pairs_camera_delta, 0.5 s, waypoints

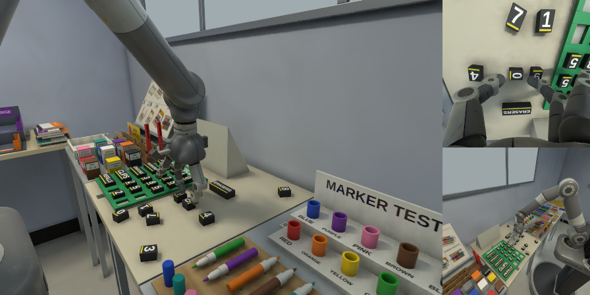R -93 123 747, -1 93 37, -60 -31 74, 45, tips 0 -35 176, 30 123 159, 0 33 178, -30 118 163. Base. Camera 1253, -3 -95 -32

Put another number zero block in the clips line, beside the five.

position x=+0 y=+20 z=+6 grip=-17 thumb thumb_x=+0 thumb_y=+8 thumb_z=+0 index index_x=+0 index_y=+3 index_z=-2 middle middle_x=+0 middle_y=-10 middle_z=+0 ring ring_x=+0 ring_y=+6 ring_z=-6 | base forward=+0 left=+0 turn_left=+0.0
